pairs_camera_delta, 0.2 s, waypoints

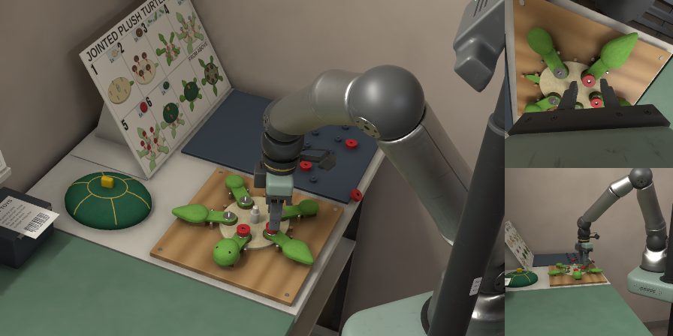R 41 91 1609, -7 79 61, 1 61 -79, 40. Base. Camera 1104, 6 -79 -61

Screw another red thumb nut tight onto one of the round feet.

position x=+14 y=-23 z=-7 rotation rx=+3.1 ry=-13.6 rz=-6.7 | base forward=+0 left=+0 turn_left=+0.0
